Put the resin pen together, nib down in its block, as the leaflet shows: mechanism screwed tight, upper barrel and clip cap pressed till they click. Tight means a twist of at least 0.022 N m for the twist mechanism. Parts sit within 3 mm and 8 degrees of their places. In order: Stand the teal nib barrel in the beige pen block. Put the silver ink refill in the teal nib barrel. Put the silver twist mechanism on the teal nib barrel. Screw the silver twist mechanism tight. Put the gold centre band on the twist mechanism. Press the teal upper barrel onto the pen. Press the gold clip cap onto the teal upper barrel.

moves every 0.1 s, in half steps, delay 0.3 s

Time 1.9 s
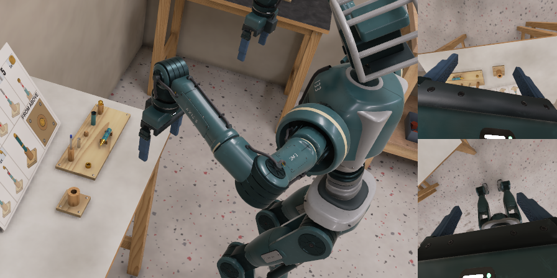C543 R575707573499600500557500582110e627665626 L514721478499600500443500418110e564685425

hold
B500501501
B501504502
B503507504
B504511506
B505515508
B506519510
B507522513
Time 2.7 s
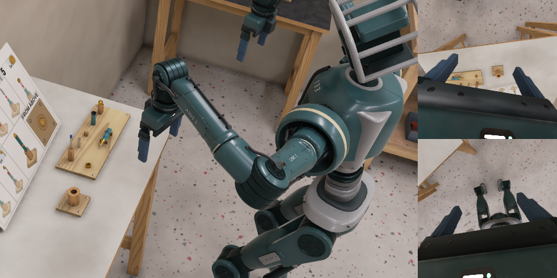C543 R573707572499600500557501582110e625665624 L514721477499600500444499417110e564685424

B508525515
B509528515
B510530517
B511532518
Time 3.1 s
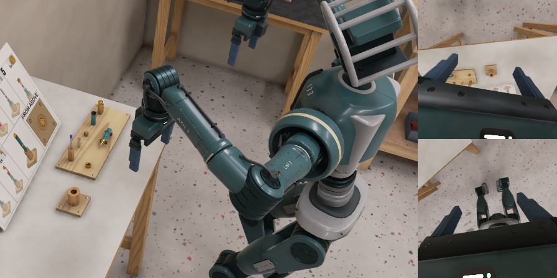C543 R566707565499600500554501584110e616665619 L509721468499600500446499416110e561685417

B511535520
B512537520
B512538521
B512539522
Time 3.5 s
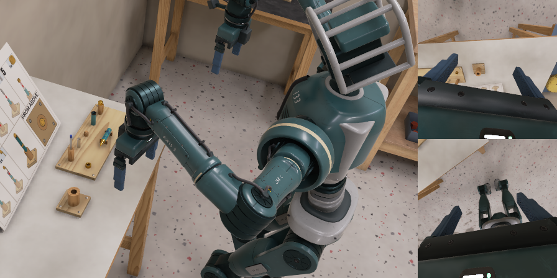C543 R553707553500600500550500587110e601665609 L501721453499600500450500413110e556685404

B512539522
B513540522
B513540523
B512539523
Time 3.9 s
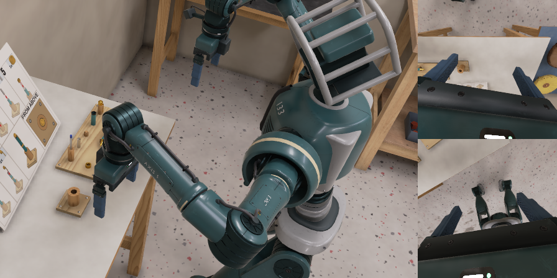C543 R539707536500600500544500590110e582665595 L493721433499600500456500410110e550685388

B512538522
B512538521
B512537520
B511535519
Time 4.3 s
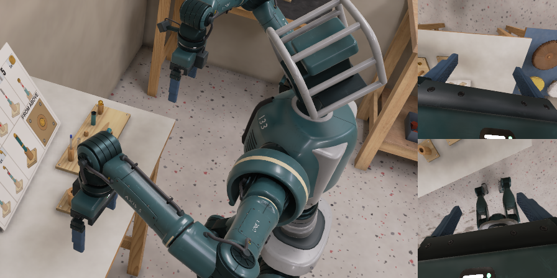C543 R524707517500600500538500592110e564665580 L485721412499600500462500407110e546685371

B510532518
B509529517
B509527515
B508524513
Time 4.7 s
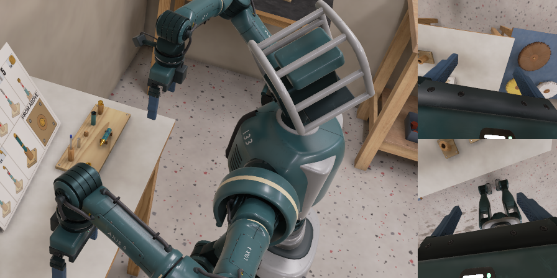C543 R512707499500600500533500595110e548665564 L480721392499600500468500405110e542685354

B507521512
B506518510
B505514508
B504510506
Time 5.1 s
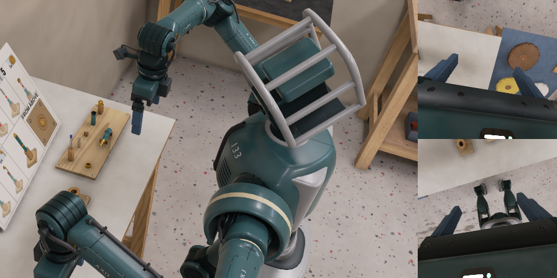C543 R504707486500600500528500596110e537665552 L476721377499600500472500404110e541685342

B502506504
hold
hold
hold
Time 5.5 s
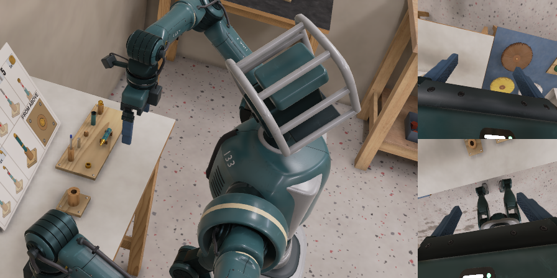C543 R499707478500600500526500597110e531665545 L475721369499600500475500403110e540685336

hold
hold
hold
hold
